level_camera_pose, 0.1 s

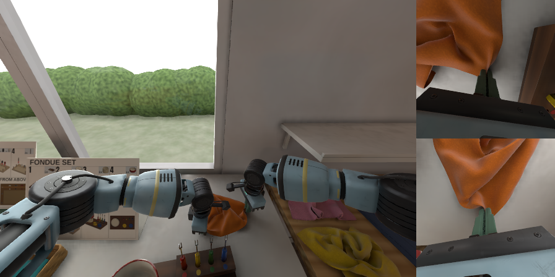R 166 534 369, 1 100 5, -22 -5 97, 2. L -23 563 302, 0 100 2, -11 2 -99, 2. Base. Head 0 29. Camera 577, 0 48 88, 100 0 0
R541634342501600505478495597002 L494641326500600502489502401002 B500500500 E500500

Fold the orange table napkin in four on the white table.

R542631342502600506480495598000 L493637327501600503491503400000 E501500
